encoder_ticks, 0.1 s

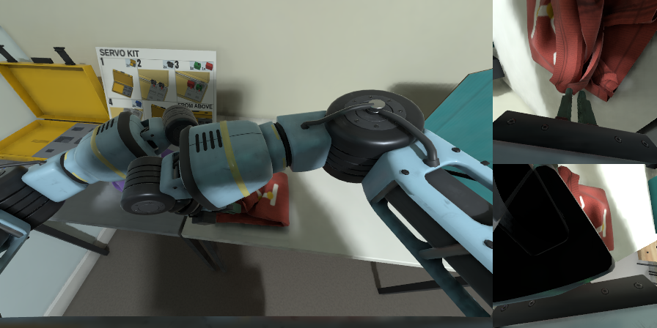R joints 129 -12 -102 90 88 -113 103, 417 30 42, 21 -56 -80, -11 -83 55, 5. L joints 105 32 -72 100 78 -64 -119, 566 25 41, 19 -55 -81, 10 83 -54, 11. Torso joints 274. Base. Head 0 49. Camera 232 0 422, 66 0 -75, 0 -100 0
3521,1909,883,3075,3054,764,3224,5,3247,2408,1226,3188,2941,1318,700,11,274,0,0,2048,2048,2602

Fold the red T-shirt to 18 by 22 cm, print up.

3545,1918,871,3093,3070,805,3234,17,3261,2398,1217,3182,2936,1297,700,19,274,0,0,2048,2047,2602
